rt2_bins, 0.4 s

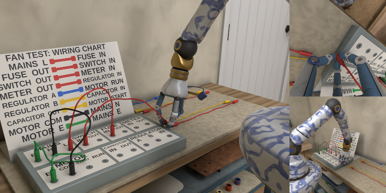R 503 63 65, 0 28 -96, 1 96 28, 12, tips 0 -14 146, 14 6 146, -12 5 146. Base. Camera -110 663 461, 73 -60 -34, -63 -77 0

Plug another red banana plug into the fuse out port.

0 128 131 129 128 128 128 235 128 127 128 129 127 128 127 128 128 128 128 128
